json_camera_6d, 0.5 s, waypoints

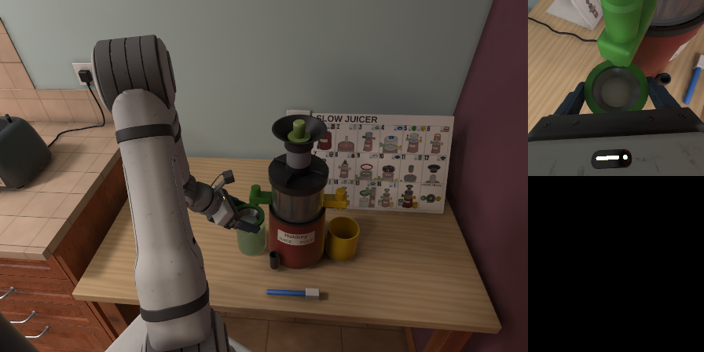R -44 111 950, 67 35 65, 40 57 -72, 91. Base. Camera 816, -4 -77 -64
{"arm": {"position": [-0.044, 0.111, 0.950], "rotation": [0.622, -0.744, -0.245, 0.400, 0.571, -0.717], "gripper": 0.091}, "base": [0.000, 0.000, 0.000]}

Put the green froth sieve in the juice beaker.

{"arm": {"position": [-0.039, 0.112, 0.954], "rotation": [0.621, -0.744, -0.247, 0.401, 0.572, -0.715], "gripper": 0.087}, "base": [0.000, 0.000, 0.000]}
